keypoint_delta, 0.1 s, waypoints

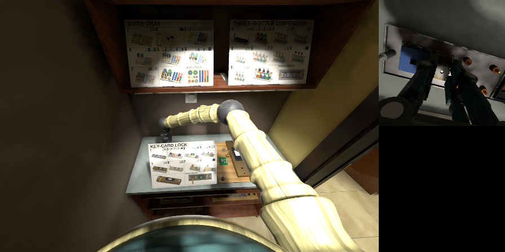R -174 794 681, 0 100 0, 100 0 4, 22. Base. Camera 843, 0 65 76, 100 0 0

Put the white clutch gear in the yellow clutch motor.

R500504500510500500490500500 B500500500
